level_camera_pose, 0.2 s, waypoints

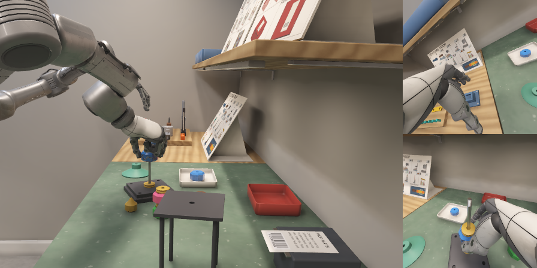R -140 235 957, -4 85 53, 100 0 8, 26, tips 13 19 134, 17 76 135, 7 47 73, -11 44 64. L -270 144 1323, 0 100 0, -92 0 -39, 104, tips 9 10 133, 25 -112 135, 6 -113 135, -11 -113 131. Base. Camera 360, 1 18 98, 100 -3 0
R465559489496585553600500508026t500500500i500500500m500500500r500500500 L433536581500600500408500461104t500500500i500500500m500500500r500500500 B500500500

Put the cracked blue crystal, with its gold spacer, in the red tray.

R465546489496584553600500508012t501514498i501486497m500500497r500501497 L433536580500600500407500462104
